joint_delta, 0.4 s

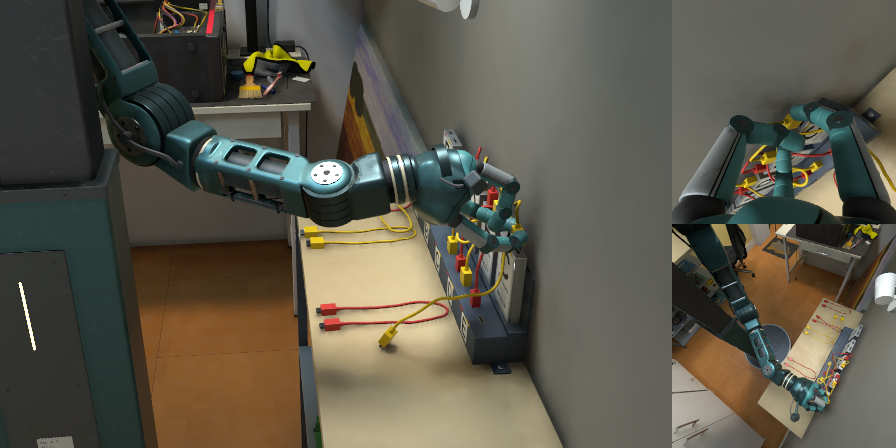R joints 123 27 62 111 -33 72, -165 -611 189, -2 -86 -50, 1 50 -87, 17, tips 0 15 119, 15 9 151, -16 9 154. Torso joints 720. Base. Camera -1047 -286 688, 87 -9 -48, -11 -99 0

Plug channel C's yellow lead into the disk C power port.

R501507506446504564485t500500500i485493491m519488489 B500500500
